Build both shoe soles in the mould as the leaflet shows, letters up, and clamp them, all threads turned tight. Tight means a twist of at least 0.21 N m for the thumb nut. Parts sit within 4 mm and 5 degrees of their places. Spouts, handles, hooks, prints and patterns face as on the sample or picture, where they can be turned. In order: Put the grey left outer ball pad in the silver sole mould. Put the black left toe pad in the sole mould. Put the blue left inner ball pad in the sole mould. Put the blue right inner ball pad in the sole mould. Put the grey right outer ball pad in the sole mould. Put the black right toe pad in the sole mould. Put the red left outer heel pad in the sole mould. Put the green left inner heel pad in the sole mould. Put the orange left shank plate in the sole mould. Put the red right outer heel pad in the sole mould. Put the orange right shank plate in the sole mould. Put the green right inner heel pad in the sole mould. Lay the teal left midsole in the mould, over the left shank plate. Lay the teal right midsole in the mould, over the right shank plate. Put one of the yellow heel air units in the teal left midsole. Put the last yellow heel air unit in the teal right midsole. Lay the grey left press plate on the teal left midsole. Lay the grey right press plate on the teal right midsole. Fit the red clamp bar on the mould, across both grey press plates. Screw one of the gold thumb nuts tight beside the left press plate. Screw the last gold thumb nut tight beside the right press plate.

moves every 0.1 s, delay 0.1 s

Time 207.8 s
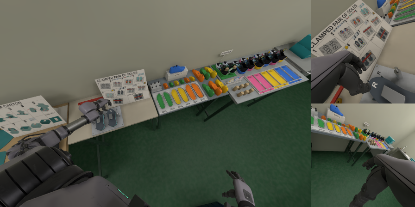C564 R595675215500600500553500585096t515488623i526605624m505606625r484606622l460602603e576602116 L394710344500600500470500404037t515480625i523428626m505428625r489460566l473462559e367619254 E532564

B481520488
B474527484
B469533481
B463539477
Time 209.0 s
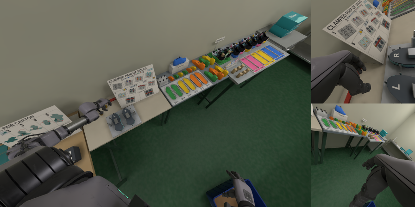C564 R594676210500600500554500584096t515488623i526605624m505606625r484606622l460602603e578604113 L394711341500600500470500405037t515480625i523428626m505428625r489460566l473462559e370621251 E532564

B454550470
B457546472
B461541475
B465537477
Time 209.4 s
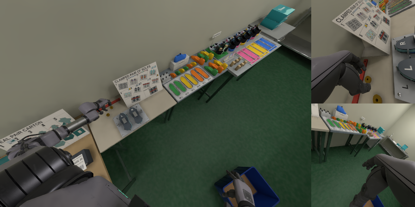C564 R593674213500600500553500585096t515488623i526605624m505606625r484606622l460602603e577601116 L391709342500600500471500404037t515480625i523428626m505428625r489460566l473462559e367618251 E532564

B471531481
B477524485
B484517490
B490510494
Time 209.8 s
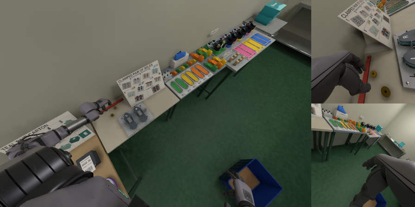C564 R595675214500600500553500585096t515488623i526605624m505606625r484606622l460602603e578602116 L393710342500600500471500404037t515480625i523428626m505428625r489460566l473462559e368619252 E532564

hold
hold
hold
hold
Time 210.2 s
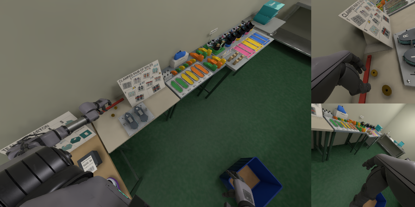C564 R600672216500600500552500586096t515488623i526605624m505606625r484606622l460602603e582600117 L396707342500600500472500404037t515480625i523428626m505428625r489460566l473462559e371617252 E532564

hold
hold
L499503503500495500500
L498507506500489500500
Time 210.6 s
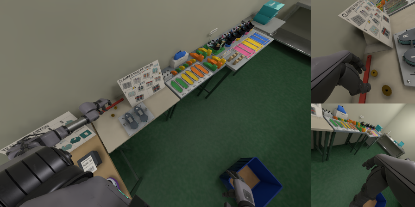C564 R600672216500600500552500586096t515488623i526605624m505606625r484606622l460602603e582600117 L396707342500600500472500404037t515480625i523428626m505428625r489460566l473462559e371617251 E532564

L497515511500479500500
L495522517500470500500
L494528521500463500500
L493530523500460500500
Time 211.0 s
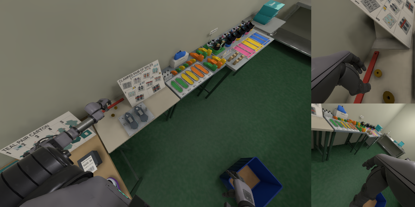C564 R600672216500600500552500586096t515488623i526605624m505606625r484606622l460602603e582600117 L395713346500600499499499400037t515480625i523428626m505428625r489460566l473462559e380627251 E532564

L493530523501460501500
L494527521501464501500
L496520515500473501500
L498512509500483501500
